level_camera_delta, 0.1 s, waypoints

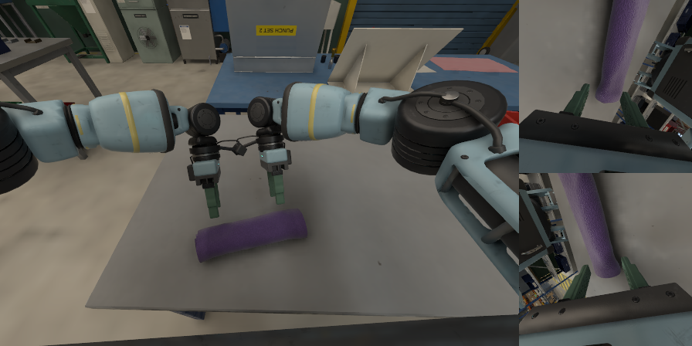R 45 399 280, 13 78 -61, -15 62 77, 56. L -110 401 244, 11 80 -59, 15 -60 -78, 56. Base. Head -3 48. Camera 477, 0 74 67, 100 0 0

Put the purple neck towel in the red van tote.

R500483502517500503500 L499483502518500504500 B501500500 E497500
